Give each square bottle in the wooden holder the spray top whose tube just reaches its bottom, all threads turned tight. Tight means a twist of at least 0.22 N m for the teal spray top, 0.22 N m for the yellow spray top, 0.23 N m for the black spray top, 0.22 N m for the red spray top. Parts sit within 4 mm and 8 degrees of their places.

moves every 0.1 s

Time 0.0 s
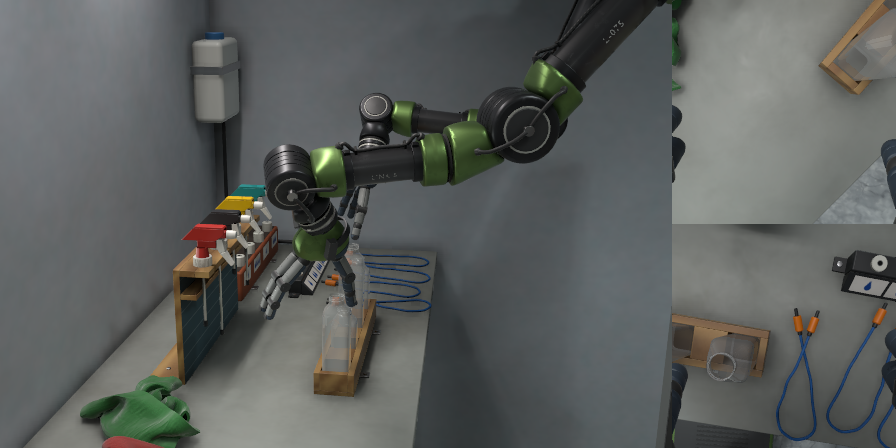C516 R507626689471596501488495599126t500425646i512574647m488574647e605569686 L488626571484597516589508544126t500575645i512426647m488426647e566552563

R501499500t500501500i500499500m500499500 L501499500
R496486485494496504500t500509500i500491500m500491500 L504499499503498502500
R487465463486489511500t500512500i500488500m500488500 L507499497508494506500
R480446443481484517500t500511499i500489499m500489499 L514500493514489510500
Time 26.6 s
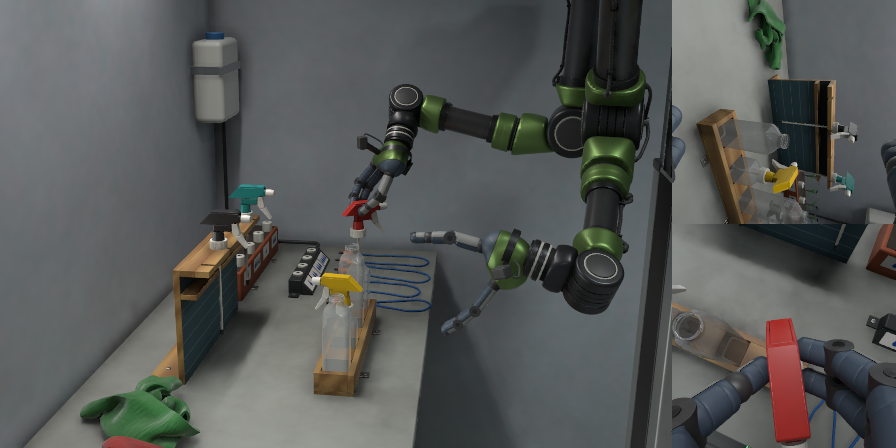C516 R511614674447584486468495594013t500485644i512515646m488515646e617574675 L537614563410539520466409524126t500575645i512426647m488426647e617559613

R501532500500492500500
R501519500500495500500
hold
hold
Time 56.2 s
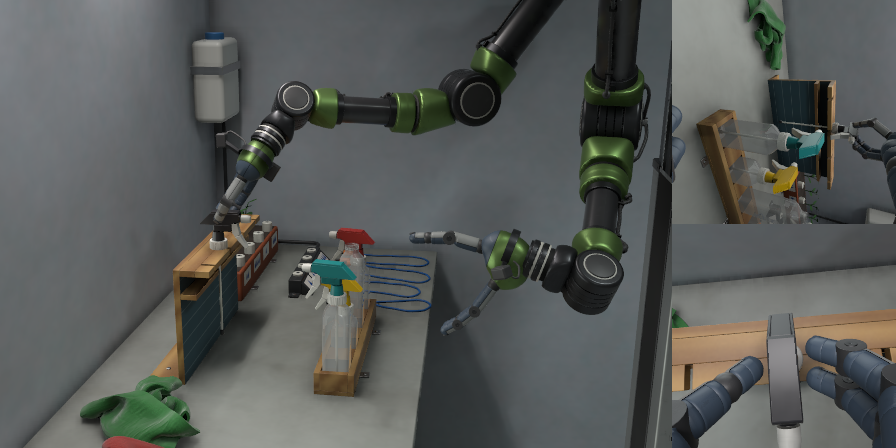C516 R446606633447585508515500599026t500478646i512522647m488521647e563556663 L537614563410539520466409524126t500575645i512426647m488426647e617559614

Rt500506500i500495500m500494500
Rt500506500i500495500m500494500
Rt500506500i500495500m500494500
Rt500501500i500499500m500499500
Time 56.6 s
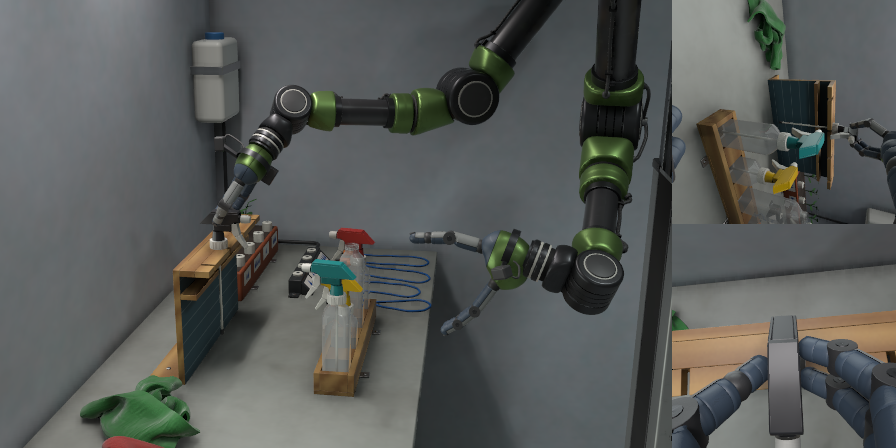C516 R445607633447585508515500599016t500484646i512517647m488516647e562556664 L537614563410539520466409524126t500575645i512426647m488426647e617559614

Rt500509496i500494498m500493497
Rt500517492i500487495m500486494
R502499500t500523488i500483493m500482492
R508496499501500500500t500521489i500483493m500482492
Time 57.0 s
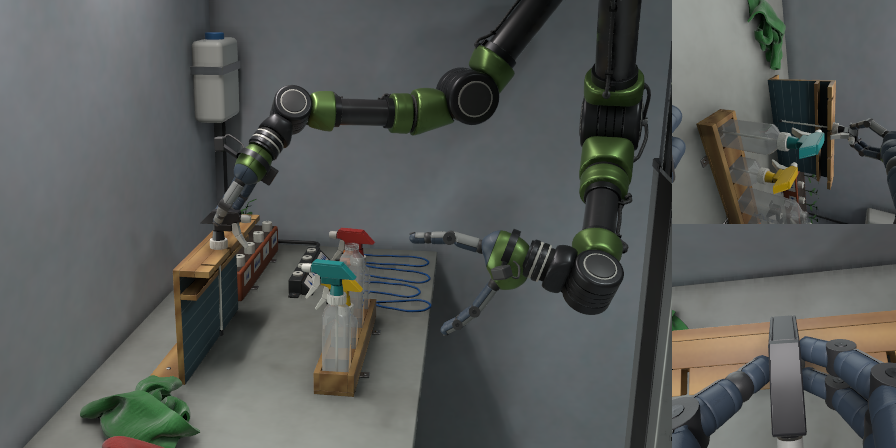C516 R445607633447585508515500599013t500486645i512517647m488516647e562556664 L537614563410539520466409524126t500575645i512426647m488426647e617559614

R518492497502501500500t500521490i500482493m500481492
R532487494504501499500
R544482494504501499500
R555472496503498499500
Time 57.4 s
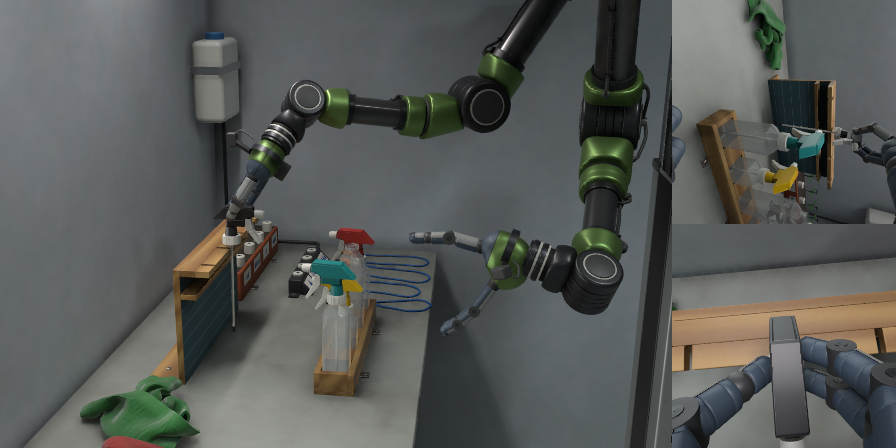C516 R453604632448585511516497599013t500486645i512517647m488516647e570560663 L537614563410539520466409524126t500575645i512426647m488426647e617559614

R561461502502495500500
R560449512501492500500
R555442522501490500500
R548437531500490500500
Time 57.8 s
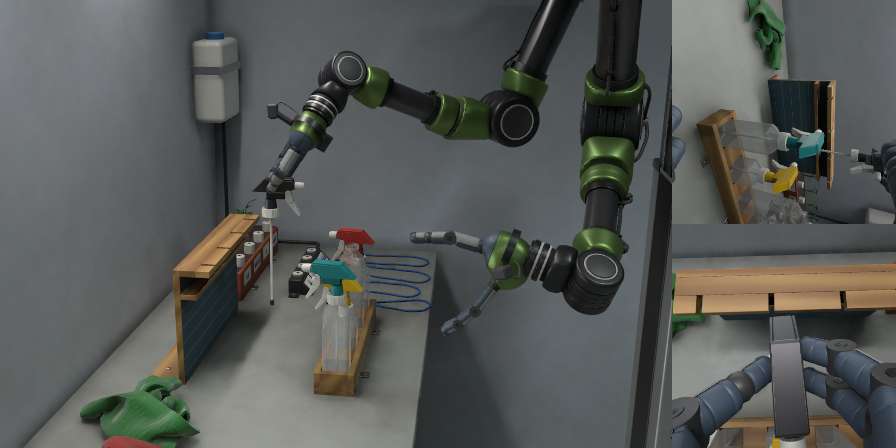C516 R470592633447584509510496599013t500486645i512517647m488516647e583567667 L537614562410539520466409524126t500575645i512426647m488426647e617559613

R544436537500489499500
R544439537500489499500
R548445535501489499500
R556458525501490500500
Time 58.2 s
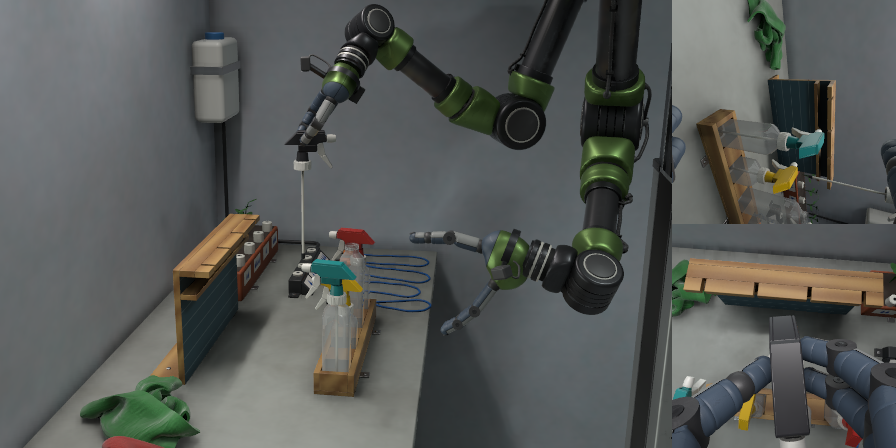C516 R487570646447585502496496600013t500486645i512517647m488516647e588569671 L537614563410539520466409524126t500575645i512426647m488426647e617559613

R561472516501491500500
R557485507500493500500
R546493502500495499500
R529498499500497499500
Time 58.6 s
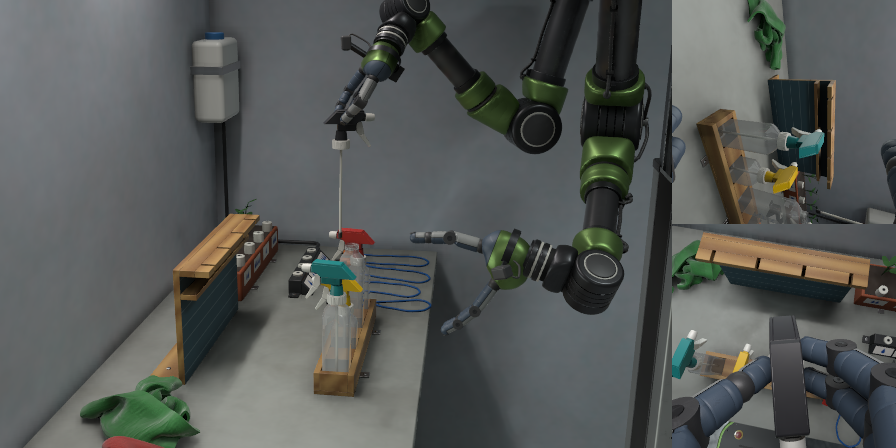C516 R503563650446584498488495599013t500486645i512517647m488516647e597572673 L537614563410539520466409524126t500575645i512426647m488426647e617559613

R514500499t500519491i500481492
hold
hold
hold
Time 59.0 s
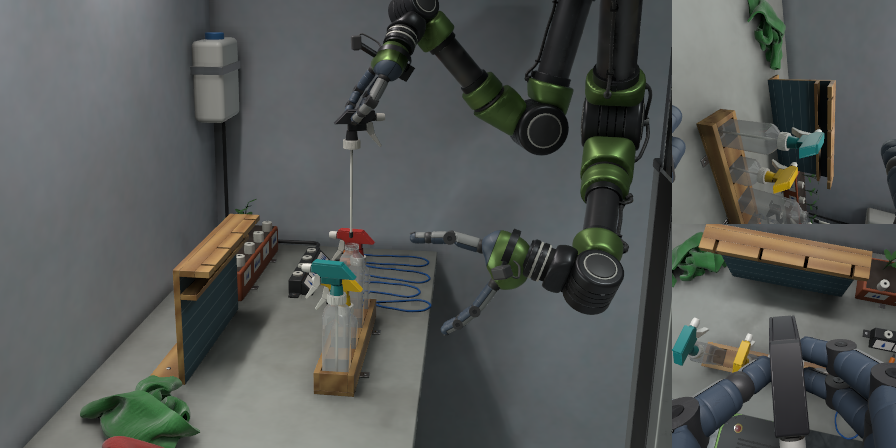C516 R508563649447585497487495599013t500486645i512517647m488516647e599572673 L537614563410539520466409524126t500575645i512426647m488426647e617559613

hold
R502505499500498500500
R503513499501497499500
R503525499501496499500
